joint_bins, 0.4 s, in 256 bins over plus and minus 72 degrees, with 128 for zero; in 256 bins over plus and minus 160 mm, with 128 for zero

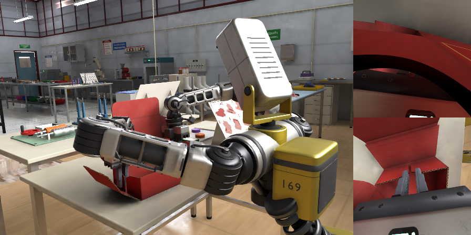R joints 119 19 -113 86 -57 82 -29, 446 -60 78, -8 1 -100, -100 3 8, 16. L joints 111 39 -110 95 -78 80 -129, 485 184 32, 7 0 -100, -1 -100 0, 12. Torso joints 239. Base. Camera -320 743 432, 68 -71 -18, -73 -68 -3

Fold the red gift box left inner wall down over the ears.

128 128 128 128 128 128 128 45 136 131 134 127 135 138 126 46 128 128 128 128
